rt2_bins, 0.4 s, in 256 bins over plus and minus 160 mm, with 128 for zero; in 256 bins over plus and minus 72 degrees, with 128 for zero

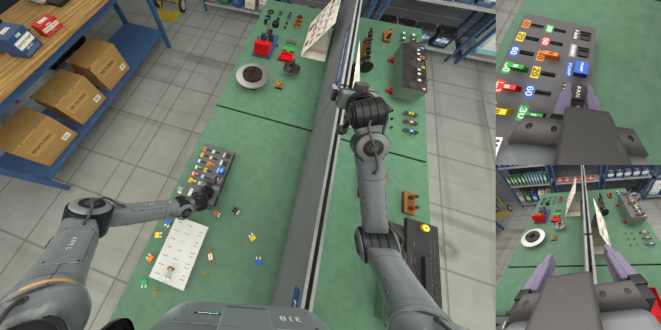R 684 -314 512, 85 -19 -49, -16 -98 9, 94. L 474 180 70, 68 -18 -71, -26 -97 -1, 27. Base. Camera 216 3 972, 36 2 -93, 6 -100 0

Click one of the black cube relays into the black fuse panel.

0 128 128 128 128 128 128 0 128 129 128 127 128 128 155 128 128 128
